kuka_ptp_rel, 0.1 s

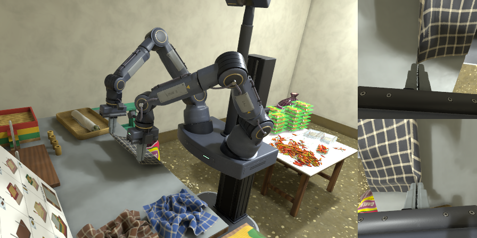R joints 9 30 9 98 -32 51 -73, 498 -253 866, 9 0 -100, 100 1 9, 2. L joints -13 46 19 90 -41 59 -38, 498 21 867, 9 0 -100, -100 -1 -9, 2. Torso joints 446. Base. Camera 904 759 1390, -57 -72 -39, -80 59 7

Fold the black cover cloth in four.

R: PTP_REL {A1 -0.02, A2 1.53, A3 0.04, A4 -2.19, A5 -0.17, A6 -0.51, A7 -0.26}
R: GRIP(0.5)
L: PTP_REL {A1 0.17, A2 1.28, A3 -0.37, A4 -2.35, A5 -0.50, A6 -0.11, A7 -1.01}
L: GRIP(0.0)
